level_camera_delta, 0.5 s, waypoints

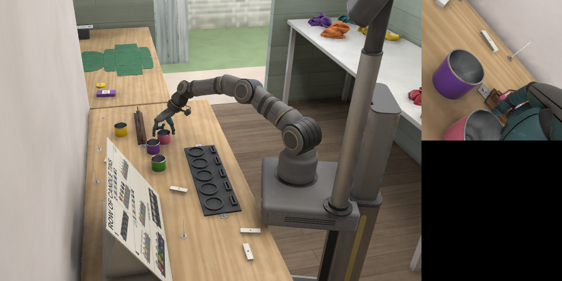R -189 930 1543, 0 100 0, -98 0 -21, 48, tips 13 -2 105, 13 80 106, 5 36 62. Base. Camera 971, 1 53 85, 100 -1 0

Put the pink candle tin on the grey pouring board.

R500502500500500501467t501526500i502475500m500500498
